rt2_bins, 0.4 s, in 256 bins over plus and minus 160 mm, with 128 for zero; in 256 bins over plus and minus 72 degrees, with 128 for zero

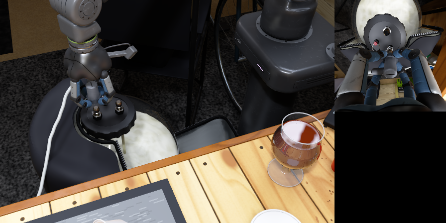R 612 123 870, -1 0 -100, 81 59 -1, 28, tips 0 -21 146, 21 -1 145, 1 22 146, -22 0 146. Camera 679 784 1517, -24 -63 -74, -94 35 1

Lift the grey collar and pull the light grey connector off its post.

0 123 124 130 127 124 144 233 128 128 128 126 128 127 127 127 128 130 128 127
